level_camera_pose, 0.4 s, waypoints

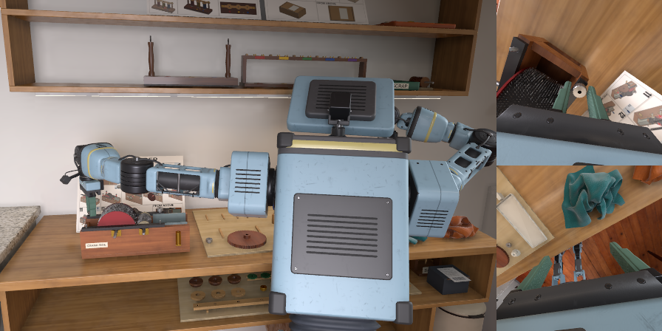R 495 374 1455, 0 100 0, 100 0 -10, 110. L -549 528 1415, 0 100 0, -55 0 84, 30. Base. Camera 654, 1 24 97, 100 -2 0
R624594614500600500600500490110 L363632604500600500445500584030 B500500500

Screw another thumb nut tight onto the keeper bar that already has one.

L363632604499600499401499511030
